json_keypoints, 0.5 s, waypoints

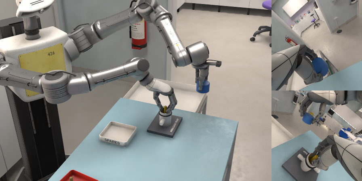R 611 318 103, 8 6 -99, 79 61 10, 18, tips 16 33 134, 25 67 135, 7 67 135, -11 65 131. L 647 514 157, 0 0 -100, 54 -84 0, 50, tips 13 -18 134, 25 -85 135, 7 -83 135, -11 -77 131. Base. Camera 1501 -565 911, -67 54 -50, 64 77 -2
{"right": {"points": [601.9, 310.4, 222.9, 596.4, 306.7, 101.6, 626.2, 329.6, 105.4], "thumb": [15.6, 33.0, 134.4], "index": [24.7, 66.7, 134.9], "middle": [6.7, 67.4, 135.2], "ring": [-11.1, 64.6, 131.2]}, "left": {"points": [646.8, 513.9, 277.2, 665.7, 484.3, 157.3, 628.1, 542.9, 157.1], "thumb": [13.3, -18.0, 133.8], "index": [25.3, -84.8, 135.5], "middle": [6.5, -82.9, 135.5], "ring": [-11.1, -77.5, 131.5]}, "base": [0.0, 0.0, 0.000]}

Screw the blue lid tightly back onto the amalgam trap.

{"right": {"points": [600.2, 311.2, 223.8, 594.5, 307.4, 102.5, 624.7, 330.6, 106.4], "thumb": [15.4, 32.2, 134.4], "index": [24.7, 67.6, 134.9], "middle": [6.7, 68.0, 135.2], "ring": [-11.1, 67.5, 131.3]}, "left": {"points": [646.8, 513.9, 277.4, 661.6, 490.7, 157.5, 632.2, 536.5, 157.3], "thumb": [15.3, -65.1, 116.8], "index": [21.7, -53.6, 127.4], "middle": [7.2, -68.8, 132.1]}, "base": [0.0, -0.2, 0.000]}
